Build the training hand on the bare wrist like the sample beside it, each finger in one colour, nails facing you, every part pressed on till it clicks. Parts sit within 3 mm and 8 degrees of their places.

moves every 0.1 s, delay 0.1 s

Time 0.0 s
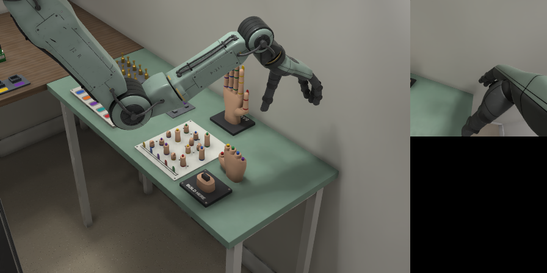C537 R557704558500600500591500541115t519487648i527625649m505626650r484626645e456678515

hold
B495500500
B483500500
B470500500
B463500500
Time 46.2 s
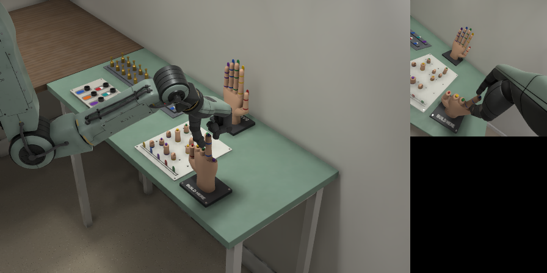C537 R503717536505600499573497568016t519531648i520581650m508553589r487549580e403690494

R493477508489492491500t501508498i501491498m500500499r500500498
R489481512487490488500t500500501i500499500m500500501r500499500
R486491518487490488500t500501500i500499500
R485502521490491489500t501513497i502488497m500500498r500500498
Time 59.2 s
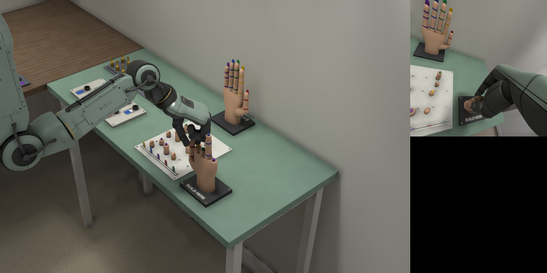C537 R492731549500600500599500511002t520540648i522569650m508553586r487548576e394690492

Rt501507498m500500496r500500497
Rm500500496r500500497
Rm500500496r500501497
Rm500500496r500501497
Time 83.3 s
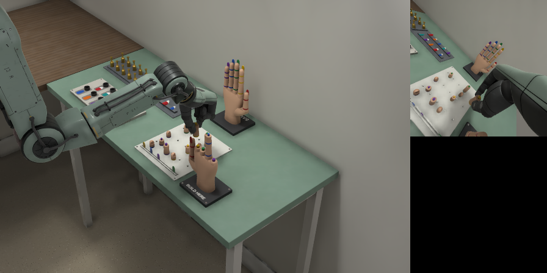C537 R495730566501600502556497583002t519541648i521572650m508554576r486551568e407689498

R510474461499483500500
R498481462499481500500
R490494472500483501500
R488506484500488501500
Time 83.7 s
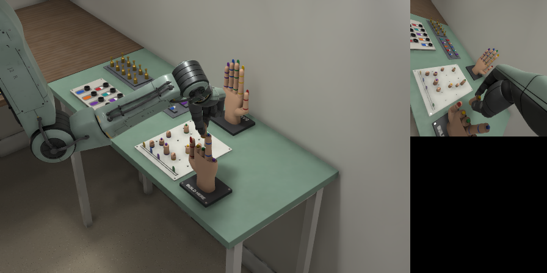C537 R499719547502600503529496596002t519541648i521572650m508554576r486551568e414688496

R492509494499494501500
hold
hold
hold
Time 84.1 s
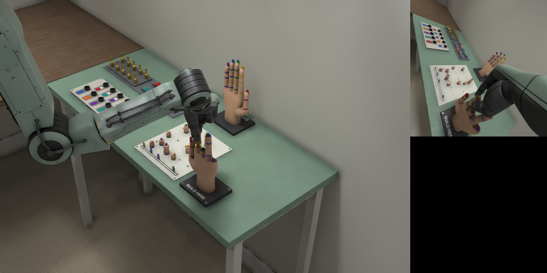C537 R496721545501600503521497598002t519541648i521572650m508554576r486551568e413688495

hold
R500501499499500501500
R500503499499500502500
R501505499
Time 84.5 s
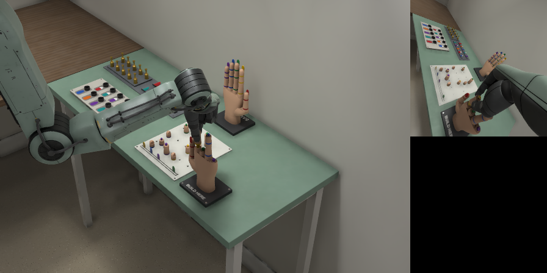C537 R496721544500600502521498598002t519541648i521572650m508554576r486551568e414688496

R501505499
R500504500
R499504500
R499504500
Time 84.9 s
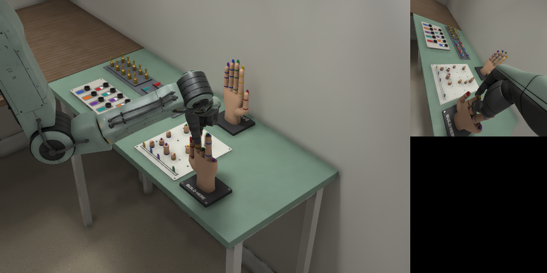C537 R496723544499600502521498598002t519541648i521572650m508554576r486551568e414688496

R500503500
hold
hold
R500503500t504516495i503484494
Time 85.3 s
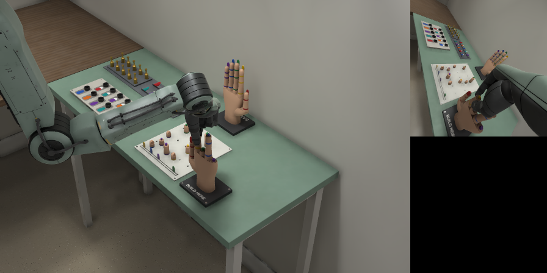C537 R496724544499600502521498598002t519541648i521572650m508554576r486551568e414688496

R500505500t504522492i504478491
R500508500i504477491
R499512500
R499515500t504522492
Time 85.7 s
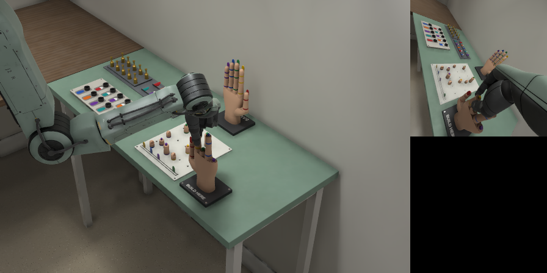C537 R496724544500600502521498598002t520542648i522571649m508554576r486551568e414688496

R500518500t502522492
hold
hold
hold
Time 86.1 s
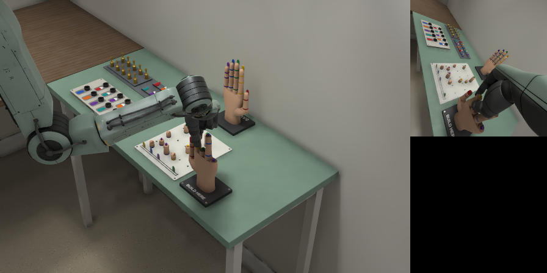C537 R496726544500600503521497598002t520541648i522571649m508554576r486551568e413688495

R499508499
R499503499
R500500500
R500498500
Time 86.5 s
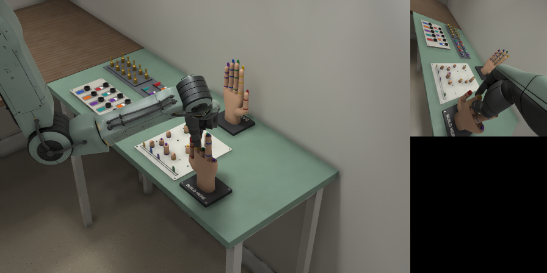C537 R496725544500600502521498598002t519541648i521571649m508554576r486551568e413688496

R499498499
hold
hold
R500499500t502517494i503483493
R500500500t501506498i501494498
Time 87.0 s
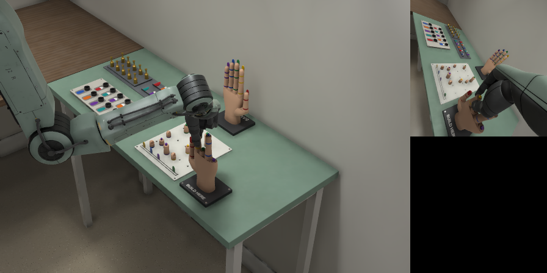C537 R496725544499600502521498598002t519541648i521571650m508554576r486551568e413688495

Rt500499500i500501500
R500497500
R500488500i500501500
R500478501t500499500
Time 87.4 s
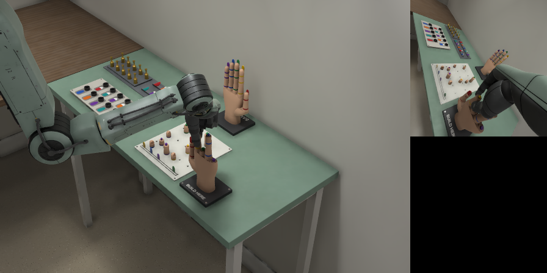C537 R496723544499600502521498598005t519539648i521573650m508554576r486551568e414688496

R501467508500501500500t500497500i499502500
R502464516500502500500t500495500i499505500m500499503r500499503
R504483525500503500500t500495500m500498505r500498507
R505506533m500499509r500497508
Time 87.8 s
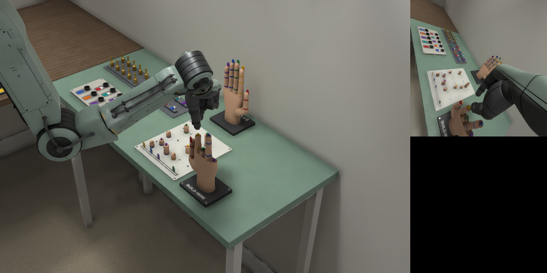C537 R497711549500600502523498597010t519536648i521577650m508553578r486551569e417687497

R505520533499502500500i500502500r500498507
R504526529m500501505r500499505
R504529526500501500500m500500503
R504530525501502500500m500500503r500500502
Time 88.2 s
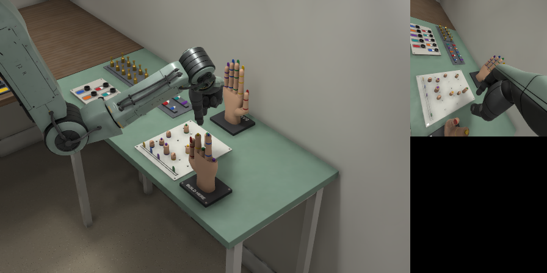C537 R499721564499600500526500597013t519533648i521580650m508553586r487548579e420686502

R504530525501502499500
R503531524m500500502
R503530524500502499500
R504530525
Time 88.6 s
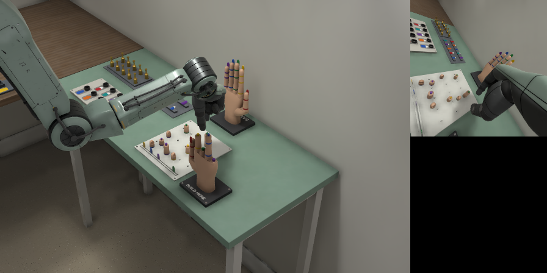C537 R501734575499600500528500596013t519533648i521580650m508552589r487548579e421685506

R504530525500502499500
R503530524
R503525520
R502520515501501499500
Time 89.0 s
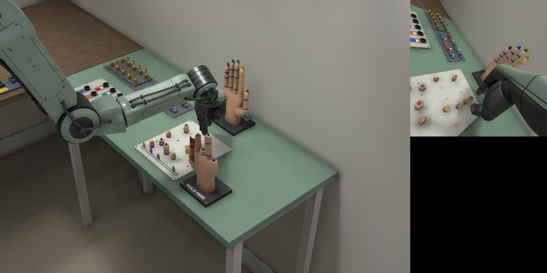C537 R502746586500600500530500595013t519533648i521580650m508552589r487548580e425683511

R501511508
hold
R500500499500500500500
hold
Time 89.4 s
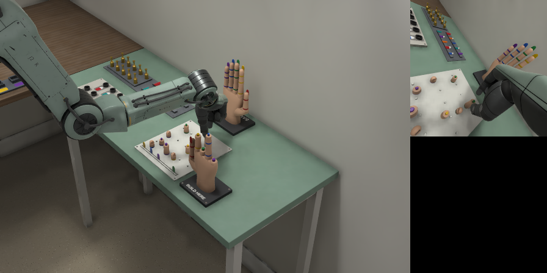C537 R503749588500600500530500595013t519533648i521580650m508552589r487548580e426683512

hold
R500501500
hold
hold
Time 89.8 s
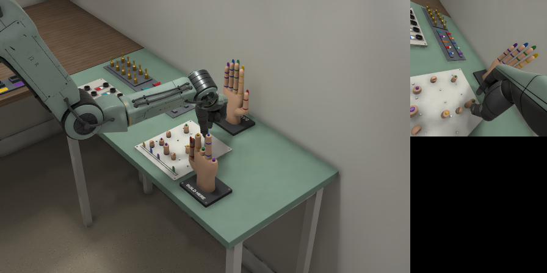C537 R503749588500600500531500595013t519533648i521580650m508552589r487548580e426683512

R500506499
R500513499
R500515499
R500513500
